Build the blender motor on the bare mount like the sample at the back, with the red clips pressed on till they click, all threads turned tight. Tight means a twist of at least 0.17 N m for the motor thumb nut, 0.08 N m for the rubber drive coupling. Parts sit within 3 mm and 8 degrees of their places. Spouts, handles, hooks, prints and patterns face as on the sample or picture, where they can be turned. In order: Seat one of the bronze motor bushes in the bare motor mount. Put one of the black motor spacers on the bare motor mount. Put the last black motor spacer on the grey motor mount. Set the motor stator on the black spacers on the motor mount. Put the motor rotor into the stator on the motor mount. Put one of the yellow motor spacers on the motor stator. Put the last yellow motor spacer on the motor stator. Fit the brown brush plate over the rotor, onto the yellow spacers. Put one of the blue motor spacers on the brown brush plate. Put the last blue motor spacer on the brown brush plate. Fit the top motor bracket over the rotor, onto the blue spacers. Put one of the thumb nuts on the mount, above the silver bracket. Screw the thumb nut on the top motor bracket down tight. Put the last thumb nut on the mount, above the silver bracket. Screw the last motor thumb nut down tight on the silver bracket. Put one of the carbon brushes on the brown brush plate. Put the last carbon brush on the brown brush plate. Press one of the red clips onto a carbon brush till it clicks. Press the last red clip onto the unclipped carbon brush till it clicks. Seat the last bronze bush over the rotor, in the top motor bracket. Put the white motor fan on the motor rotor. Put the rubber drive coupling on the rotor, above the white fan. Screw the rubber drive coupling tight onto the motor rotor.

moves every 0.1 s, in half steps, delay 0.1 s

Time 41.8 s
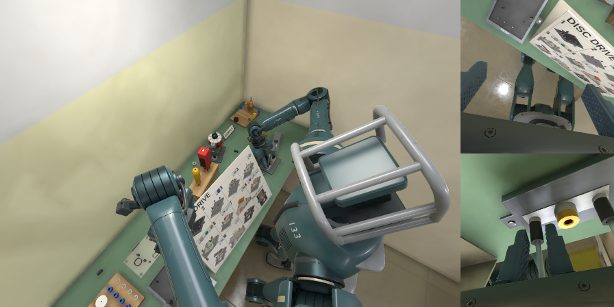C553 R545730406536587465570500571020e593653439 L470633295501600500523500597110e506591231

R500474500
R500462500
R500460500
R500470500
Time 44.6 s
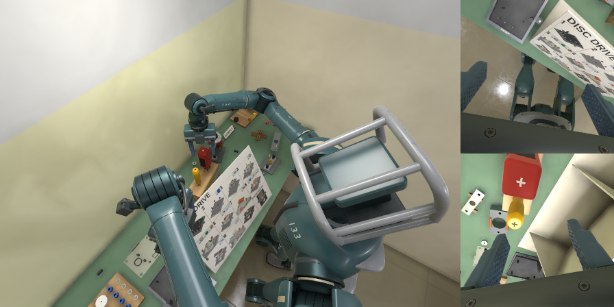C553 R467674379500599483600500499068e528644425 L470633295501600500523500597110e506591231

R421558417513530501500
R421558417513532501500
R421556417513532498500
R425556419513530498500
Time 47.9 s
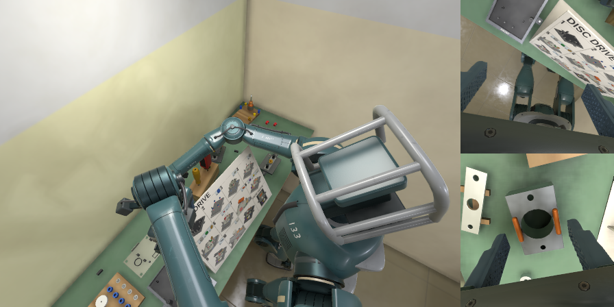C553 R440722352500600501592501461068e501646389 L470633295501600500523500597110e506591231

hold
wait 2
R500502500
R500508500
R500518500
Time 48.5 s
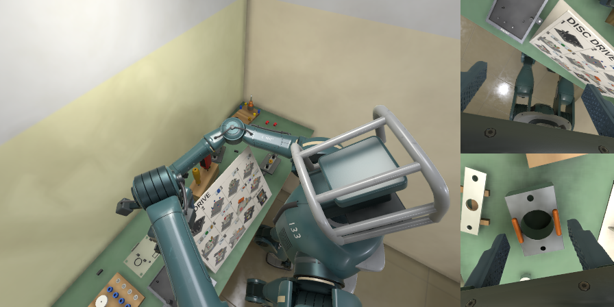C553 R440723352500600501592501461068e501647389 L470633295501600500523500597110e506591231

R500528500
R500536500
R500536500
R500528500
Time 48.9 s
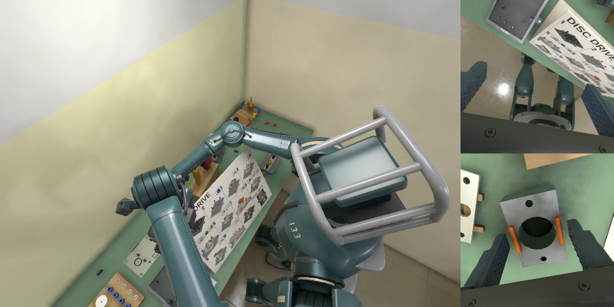C553 R439730352500600501592501461068e501651388 L470633295501600500523500597110e506591231

R500518500
R500508500
hold
hold
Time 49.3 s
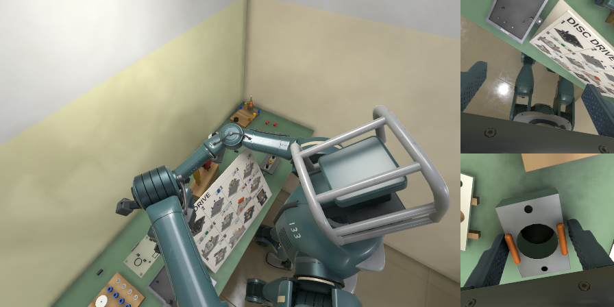C553 R440732352500600501592501461068e501652388 L470633295501600500523500597110e506591231

R500500500500500500460
R500500500500500500460
R500500500500500500460
R500500500500500500460
R500498500500500500490
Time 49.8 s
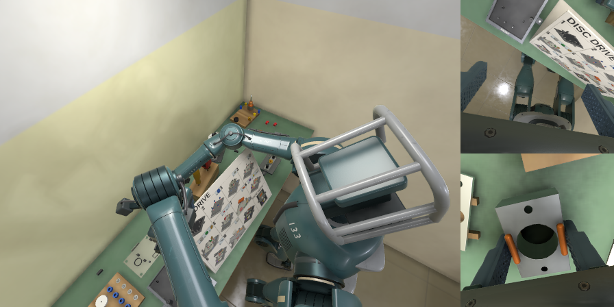C553 R440732352500600501592501461057e501652388 L470633295501600500523500597110e506591231

R500488500500500500490
R501470503500500500490
R505434508
R512402514
R518380520
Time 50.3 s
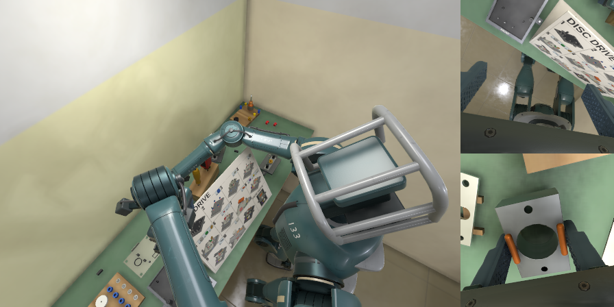C553 R441724353500600501592501461057e502645392 L470633295501600500523500597110e506591231

R521372524e528424535
R522370525e531424530
R522372525e533434526
R522372525e534442525
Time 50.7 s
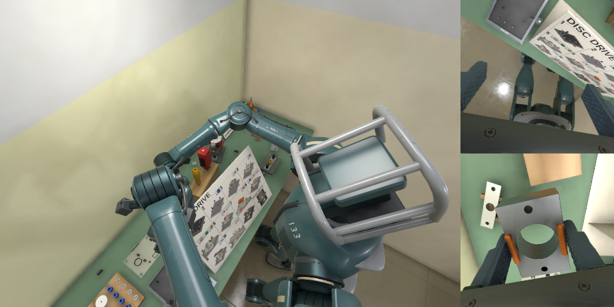C553 R445697358500600501592501461057e509630399 L470633295501600500523500597110e506591231

R525376529e534444520
R533386535e540448526
R543402546e548458537
R556430563e560470556
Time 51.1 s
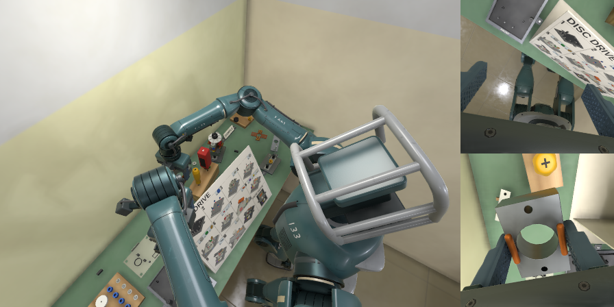C553 R452673365500600501592500461057e518619405 L470633295501600500523500597110e506591231

R569458580e571484572
R580484589e582500581
R582500593e588512580
R584510594e590526576
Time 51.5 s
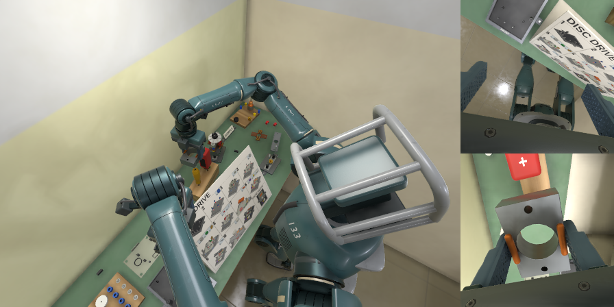C553 R468666383500600500592501461057e535619422 L470633295501600500523500597110e506591231

R584514594e594532569
R582518593e596540561
R581518592e595544551
R570524578e584544538
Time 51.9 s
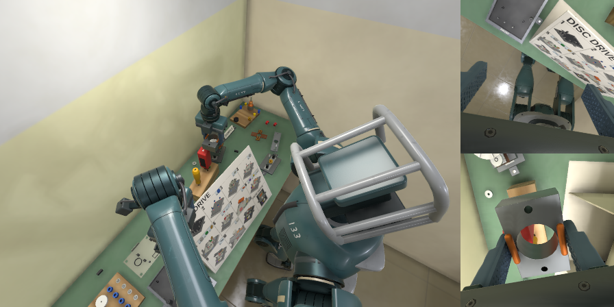C553 R486670403500600500592500461057e556627435 L470633295501600500523500597110e506591231

R555530560e568538526
R533528535
R514520515
R502508504
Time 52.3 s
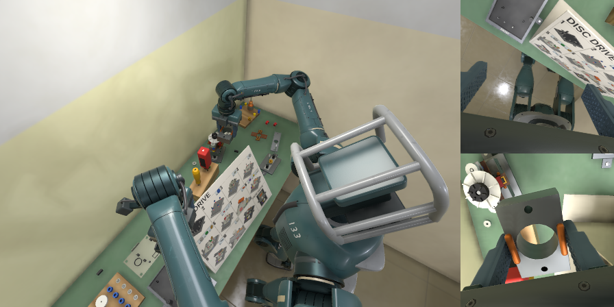C553 R496677414500600500592500461057e566634439 L470633295501600500523500597110e506591231

hold
R500496500
hold
B501500500
B500499491
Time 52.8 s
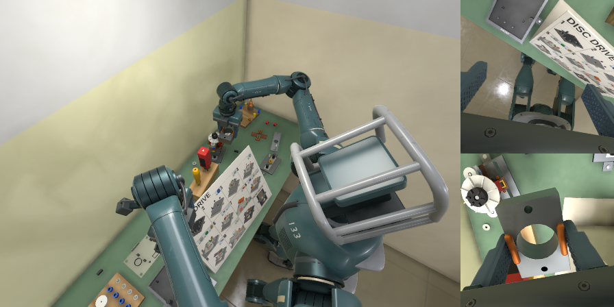C553 R496678414500600500592500461057e566634439 L470633295501600500523500597110e506591231

B499495475
B498492458
B497489446
B496488437
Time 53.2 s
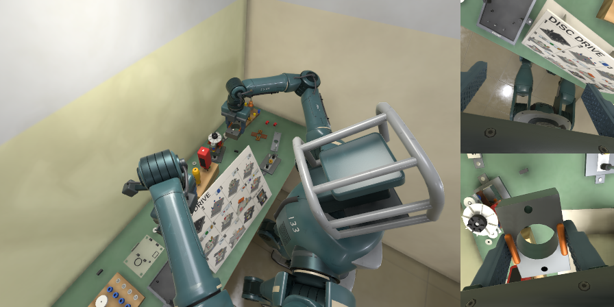C553 R510678425500600500587500451057e583634442 L471633310501600500534500594110e500591241

B496487435
B497488438
B497490446
B498492458
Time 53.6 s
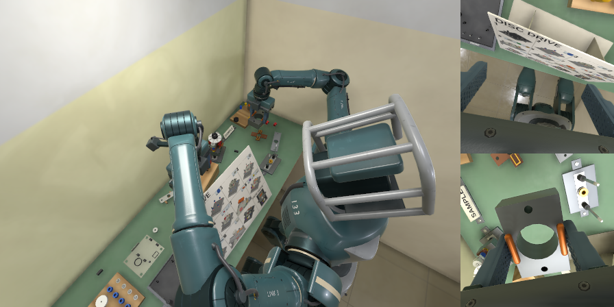C553 R537678440500600500576500436057e611634442 L477633333500600499551501586110e492591261

B499495474
hold
hold
hold
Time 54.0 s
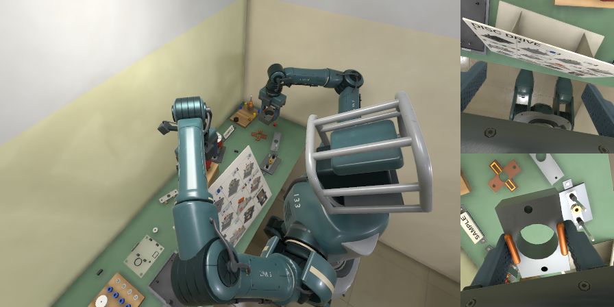C553 R543678442500600500573500432057e617634442 L478633339500600499555500583110e491591266

hold
hold
R503502488500498500500
R506512474500496500500
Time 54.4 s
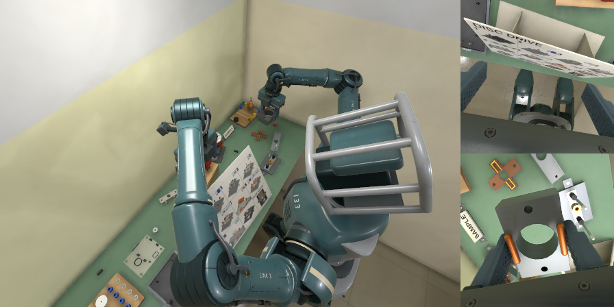C553 R543678441500600500574500433057e617634442 L478633339500600499555500584110e491591266

R512526456500492500500
R516538437500490500500
R520546423500488500500
R521550422500486500500
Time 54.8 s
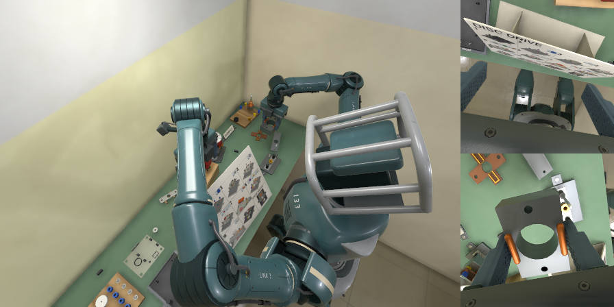C553 R546687428500600501578500438057e620637442 L478633339500600499555500583110e491591266

R519550428500488500500
R515546439500490500500
R510534459497492501500
R506520478
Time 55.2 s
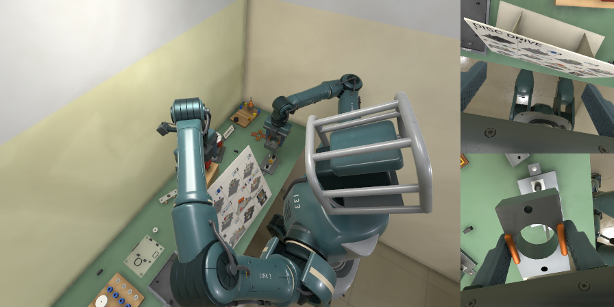C553 R549698416500600501583500445057e620640442 L478633339500600499555500584110e491591266

R502508492
hold
hold
hold
R500494500
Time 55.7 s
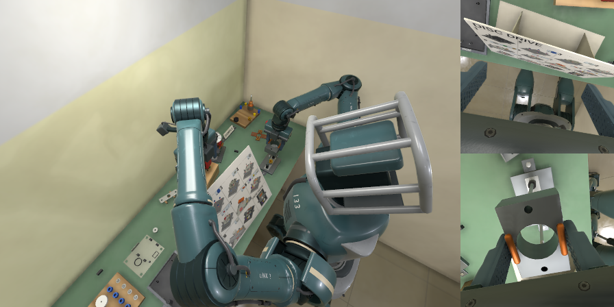C553 R550699415500600500583500445057e620640442 L478633339500600499555500583110e491591266

hold
R503494499
hold
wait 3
R500500500
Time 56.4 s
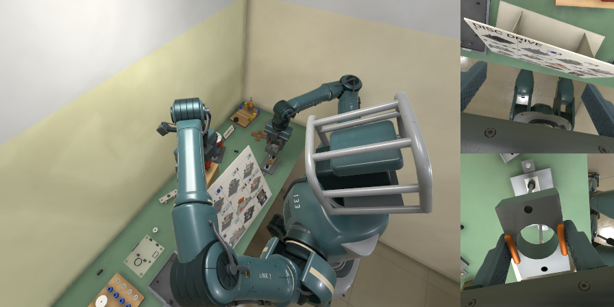C553 R550699415500600500583500445057e620641442 L478633339500600499555500583110e491591266

R500504500
R500508500
R500510500e498496499
R501512498
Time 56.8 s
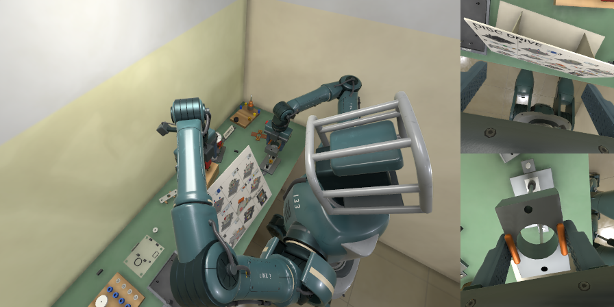C553 R550702415500600500583500445057e620641442 L478633339500600499555500584110e491591266

R498516499
R500524500
R503544499
R501550498
